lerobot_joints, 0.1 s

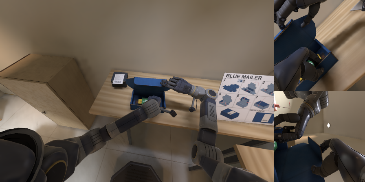R joints 15 36 -3 59 101 -91 -132, 584 -90 182, 59 75 -28, -47 61 64, 54, tips 18 16 124, 22 87 125, 6 84 125, -10 40 66, -21 39 59. L joints 2 29 -55 94 -6 -80 45, 484 -48 49, 10 -2 -99, -98 19 -11, 0, tips 17 -38 123, 24 -52 125, 7 -48 123, -10 -43 56, -22 -42 51. Torso joints 591. Base. Camera 110 12 630, 65 11 -75, 16 -99 0
{"right_j1.pos": 15.4, "right_j2.pos": 35.6, "right_j3.pos": -3.3, "right_j4.pos": 59.0, "right_j5.pos": 101.2, "right_j6.pos": -90.6, "right_j7.pos": -131.5, "right_grip.pos": 57, "right_thumb_x.pos": 18.0, "right_thumb_y.pos": 15.8, "right_thumb_z.pos": 124.2, "right_index_x.pos": 21.8, "right_index_y.pos": 86.6, "right_index_z.pos": 125.1, "right_middle_x.pos": 6.0, "right_middle_y.pos": 83.7, "right_middle_z.pos": 125.2, "right_ring_x.pos": -9.6, "right_ring_y.pos": 40.3, "right_ring_z.pos": 65.6, "right_little_x.pos": -21.2, "right_little_y.pos": 39.3, "right_little_z.pos": 59.1, "left_j1.pos": 2.0, "left_j2.pos": 29.1, "left_j3.pos": -55.0, "left_j4.pos": 94.2, "left_j5.pos": -6.0, "left_j6.pos": -79.5, "left_j7.pos": 44.7, "left_grip.pos": 0, "left_thumb_x.pos": 16.6, "left_thumb_y.pos": -38.4, "left_thumb_z.pos": 122.7, "left_index_x.pos": 24.2, "left_index_y.pos": -52.0, "left_index_z.pos": 125.2, "left_middle_x.pos": 6.7, "left_middle_y.pos": -48.4, "left_middle_z.pos": 123.3, "left_ring_x.pos": -10.0, "left_ring_y.pos": -43.2, "left_ring_z.pos": 55.8, "left_little_x.pos": -21.9, "left_little_y.pos": -41.8, "left_little_z.pos": 50.7, "t1.pos": 591.5, "forward.pos": 0.0, "left.pos": 0.0, "turn_left.pos": 0.0}

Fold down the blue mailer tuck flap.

{"right_j1.pos": 15.4, "right_j2.pos": 34.9, "right_j3.pos": -3.7, "right_j4.pos": 57.5, "right_j5.pos": 99.3, "right_j6.pos": -90.0, "right_j7.pos": -135.0, "right_grip.pos": 71, "right_thumb_x.pos": 8.9, "right_thumb_y.pos": 0.2, "right_thumb_z.pos": 123.1, "right_index_x.pos": 24.5, "right_index_y.pos": 84.1, "right_index_z.pos": 125.3, "right_middle_x.pos": 6.0, "right_middle_y.pos": 83.2, "right_middle_z.pos": 125.5, "right_ring_x.pos": -9.7, "right_ring_y.pos": 41.0, "right_ring_z.pos": 65.5, "right_little_x.pos": -20.8, "right_little_y.pos": 39.3, "right_little_z.pos": 58.7, "left_j1.pos": 2.0, "left_j2.pos": 29.1, "left_j3.pos": -55.0, "left_j4.pos": 94.3, "left_j5.pos": -5.7, "left_j6.pos": -79.6, "left_j7.pos": 44.5, "left_grip.pos": 0, "left_thumb_x.pos": 18.4, "left_thumb_y.pos": -69.1, "left_thumb_z.pos": 106.6, "left_index_x.pos": 18.4, "left_index_y.pos": -32.9, "left_index_z.pos": 115.6, "left_middle_x.pos": 4.2, "left_middle_y.pos": -35.3, "left_middle_z.pos": 115.2, "left_ring_x.pos": -10.1, "left_ring_y.pos": -43.4, "left_ring_z.pos": 55.7, "left_little_x.pos": -21.1, "left_little_y.pos": -41.0, "left_little_z.pos": 51.4, "t1.pos": 591.2, "forward.pos": 0.0, "left.pos": 0.0, "turn_left.pos": 0.0}
